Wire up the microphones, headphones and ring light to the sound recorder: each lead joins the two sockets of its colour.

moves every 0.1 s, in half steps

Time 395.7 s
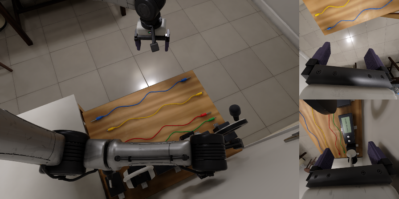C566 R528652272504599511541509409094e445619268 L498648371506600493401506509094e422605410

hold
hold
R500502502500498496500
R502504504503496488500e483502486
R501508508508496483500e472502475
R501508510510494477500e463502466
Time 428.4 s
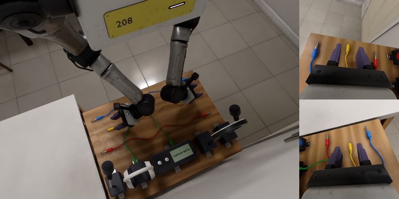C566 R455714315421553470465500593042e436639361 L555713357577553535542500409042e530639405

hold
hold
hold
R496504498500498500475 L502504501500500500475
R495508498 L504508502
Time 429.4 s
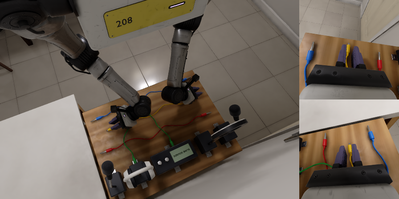C566 R452719313422553467461500592017e434640358 L557719358578553533539500408017e532640403

R493522497500498500500 L507522503
R495520498 L504520502
R497520497 L502520501
R500516500 L500516500
R500510500 L502510501
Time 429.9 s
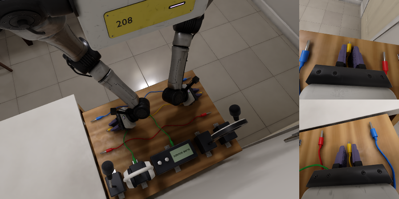C566 R451724313422553467461500592017e435641355 L558724358579552533539500408017e532641400

R500504500 L500504500
hold
R498502499500500500483 L500504500500500500483
hold
hold
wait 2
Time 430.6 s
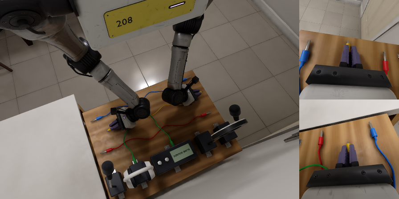C566 R451724313422553466461500592006e436641355 L557724358579552533539500408006e532641399

hold
hold
hold
R499496497501498498500 L503496499499504502500
R502488496501494498500 L502488496499506502500
R507472494501488498500 L503472493499512502500e517492527
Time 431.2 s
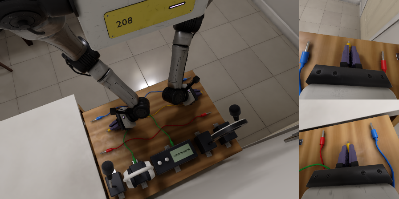C566 R451723313423554465459500591005e435641356 L558723358579553531537500407005e532641401

R516458489501484498500 L505458485500518504500e523490536
R522448484502476496500 L510448476499526506500e529486543
R531442479504470495500 L512442468499532506500e532484542
R534442478504468495500 L510444463498536505500e538484538
R539448476505466493500 L509450460498538505500e543486532
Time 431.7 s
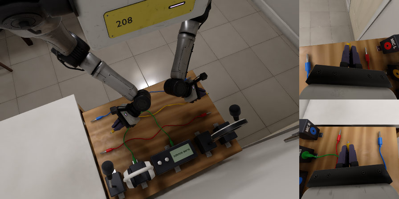C566 R458708308436558450438500578005e426638360 L560708350581558508510500401005e540637411

R543462477505466493500 L507460459499538506500e544490524
R544474480504466495500 L502472460501538507500e543492517
R546484481502466496500 L500484461499538506500e542494510
R545490483502464496500 L500492461500538504500e542496503
R544496484503464499500 L497496462501538503500e541496501
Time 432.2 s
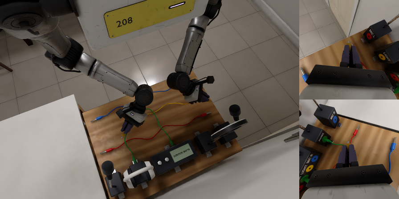C566 R470702303457562435417500555005e420638358 L560703340576562482476501403005e551635415

R546500485503464499500 L495498463499538502500e540498498
R548500486501466498500 L491500466499540502500e541496496
R549500489498466499500 L490502467500540500500e539496495
R547502492498464499500 L488502467498538499500e538496493
R549504493497464501500 L485504469496538498500
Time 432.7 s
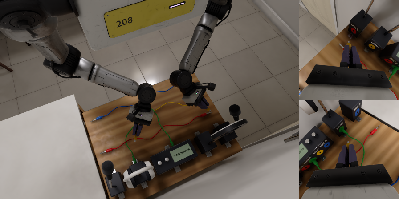C566 R481703300477562425404500529005e419640352 L558703332567562458447500415005e561635414

R548508495496466500500e500510470 L482508472497538497500
R551512498496466500500e504512467 L480514476497538497500
R548522501494464499500 L478522475495538496500
R549530502494464499500 L476530476493538495500
R551538503492466499500 L476538476493538495500
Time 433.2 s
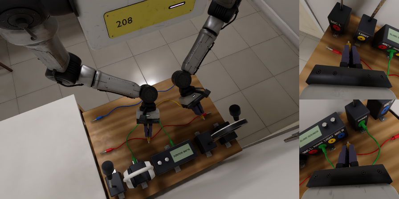C566 R495708300504557418400500495005e420643344 L552708324549557434419500441005e568635410

R552540501492468499500 L475542472493538495500
R548538495494468499500 L483538469495536498500
R541532487496470500500 L488532467496532498500
R532522481498476499500 L496522470496526498500
R525512483498480499500 L499512473498520499500e523504473
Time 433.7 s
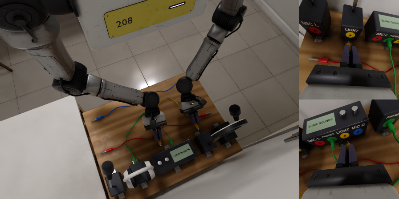C566 R506716297525553419405500470005e426646336 L548716316529552420406500466005e572637402

R515506487500486500500 L502504481500514500500
R507502490500492500500 L504502486500508500500
R502500495500496500500 L502500495500504500500
hold
hold
hold
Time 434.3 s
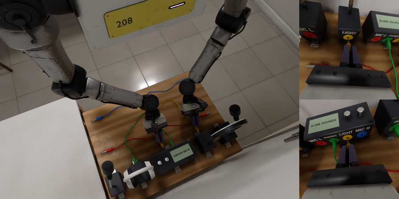C566 R508716296530553421407500464005e426646333 L549717314525553419404500471005e575638399

hold
R502500496e502500490 L501500498500498500500
R503500493 L502500495498496499500
R503500488 L505500489497494501500
R504500486 L506498487
R506500485 L506498487500498500500
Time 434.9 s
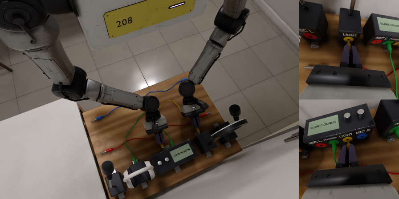C566 R508717294530553421407500464005e427646331 L550717312527552419405500468005e574638398

R507500484499502497500 L506498485
R506498485 L506500485
R507498484 L507498484
R509496480 L508498482
R509496480 L506496481
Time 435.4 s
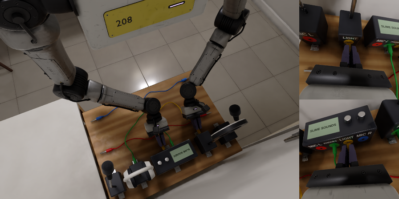C566 R509717292530553421406501465005e428646330 L551717310527553419405500468005e574638397

L506496481
hold
hold
R508496477 L508496477
R510494472 L509494474
R513492464 L513494466
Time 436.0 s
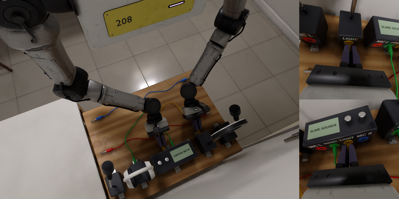C566 R509717292530554421406501465005e428646330 L551717310527553420405500468005e574639396

R517492457 L517492462
R517492455 L518492460
R517490457 L518490458
R517490455 L519490456
hold
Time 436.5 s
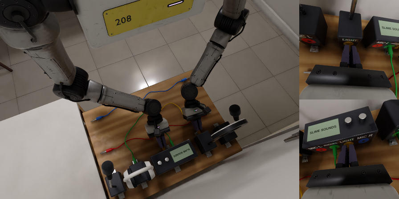C566 R510716290529555422406501465005e428646329 L551717309527555421405500468005e575639396

hold
R514492463 L516490463
R512494468 L513492471
R506496481 L508494482
R501498492 L503498493
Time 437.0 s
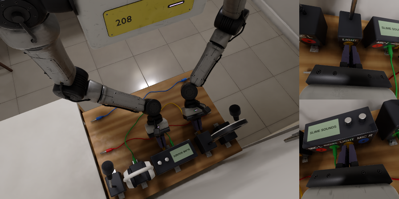C566 R510716290530554421406501465005e428646329 L551717309527554420405500468005e574639396

R500500500e499500497 L500500500e500500500
R498502505497500501500 L498500505
R497502507 L497502507
hold
hold
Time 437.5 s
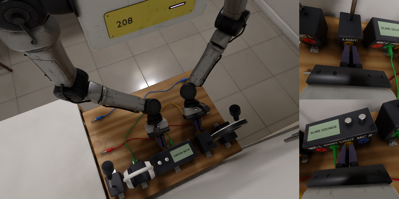C566 R510716291530552420406500465005e428646329 L551717309528551419405500468005e574639397

R497502507502500501513 L495502507502500501513
hold
hold
hold
hold
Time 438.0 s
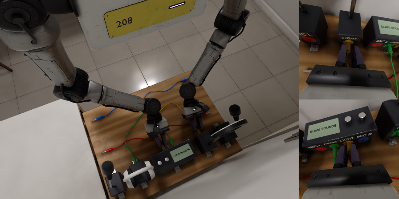C566 R510717291530553420406500465013e428646330 L550717310528552419405500468018e574639397

R497500501500500500500
L501498498
R497494503500504500500 L500494504500496500500
R494488508500508500500 L498488510500492500500
R486480518500514500500 L496480520502486501500
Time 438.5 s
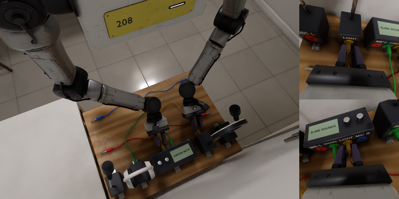C566 R509715292528553420405500468018e428646331 L550716311530552420406500465018e573638398

R475474522502520501500 L494474528502480501500
R461472524504526500500 L494472539504474502500
R448472523506532501500 L496474544505468504500
R437478518508536501500 L499478543507464505500
R436484511508536501500e479490532 L504484537507464505500e470498524
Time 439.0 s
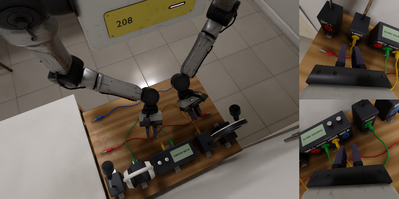C566 R496708298504557418400501495018e423644342 L549709322548557433419499441018e567637407

R437492499506538501500e483492523 L508490527507464505500e470500513
R441496490506538501507 L510494517507464505507e467504505
R447498486507538499500 L509498515505464504500
R449498486505538498517 L510500511503464503517
R450500485503538499500 L510502511503464503500
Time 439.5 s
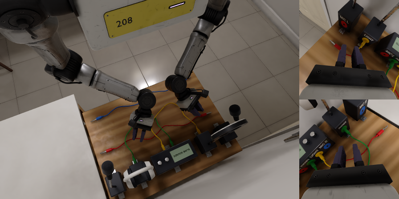C566 R481707295478562425404501529026e420642347 L552708326564562454442499418023e558638409

R453500484502538501519 L509500508503464503523
R454500484502538501500 L508500508502462501500
R454500484500538500500e512502503 L508500506499462497500e461510480
R454500484497538501500e513502499 L507500505499464497500
R456500485497538503500e517504501 L507500505500464496500
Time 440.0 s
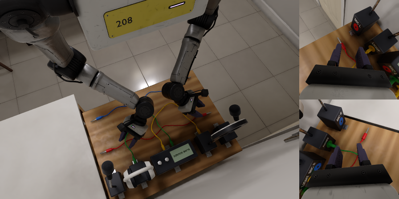C566 R469708291454562436419501559041e423642349 L554708328575562478472500404041e547640405

R460502487496538505500e523504502 L507500505499464493500
R459504489496538505500e525504498 L505502502499464493500
R462504492495538507500e528504497 L505506498499464493500
R463508495495536507500e528504495 L506508496500464491500
R468512499495536507500e529506493 L503512497501466492500
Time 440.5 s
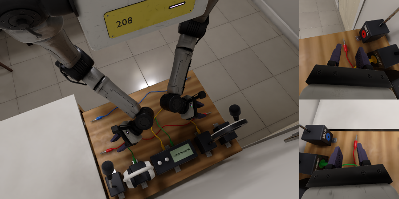C566 R459709289432557453444500583041e429643349 L556709328583556503504500400041e537643397

R471516501497534507500 L502514496501468494500
R479518502498528505500 L502518496500472496500
R488516503498522504500 L501516498502478496500
R492514503499516502500 L499514502501484498500
R497510501500510500500 L499512502500490500500
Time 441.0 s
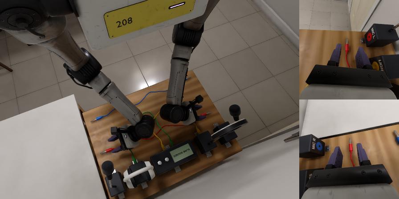C566 R455713290422553467462500592041e436644346 L556713328582553520524500403041e531645386

R500506500
hold
hold
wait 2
R497504501500500500476 L502504501500500500476
R496508500 L504506502
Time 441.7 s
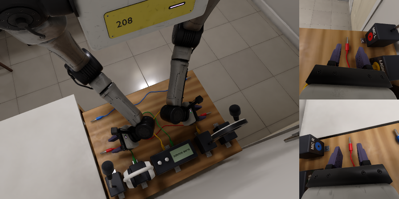C566 R455714290421553469463500593041e437644346 L556714328582553522526500403041e531645385

R493512497 L507512503
R493516497 L510516502
R491520496500502500500 L512520503
R491520496 L510520502
R493520497 L507522503
